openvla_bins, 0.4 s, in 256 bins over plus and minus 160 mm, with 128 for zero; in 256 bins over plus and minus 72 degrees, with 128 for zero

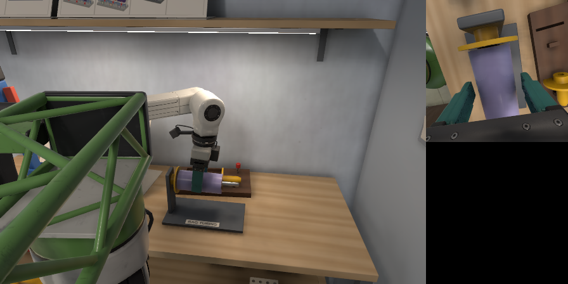R -39 111 849, -11 89 44, 16 -42 89, 76. Base. Camera 589, 0 -91 -42

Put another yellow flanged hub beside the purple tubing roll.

129 114 121 128 128 128 207 128 128 128
